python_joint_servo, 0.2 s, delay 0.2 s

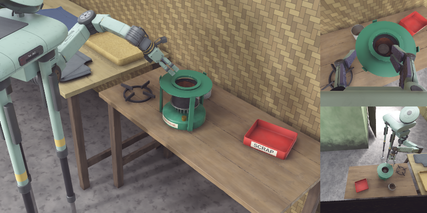R joints -2 109 73 115 108 84 -74, 552 -469 1023, 51 -47 -72, -68 -73 0, 90. Torso joints 601. Base. Camera -887 -1108 1901, 74 35 -58, 44 -90 2
arm.servo_j([-0.031, 1.899, 1.271, 2.008, 1.878, 1.473, -1.292])
arm.gripper.move(0.090)
torso.move(0.601)
base.move(0.000, 0.000, 0.000)

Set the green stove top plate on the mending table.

arm.servo_j([0.053, 1.851, 1.259, 1.931, 1.838, 1.329, -1.023])
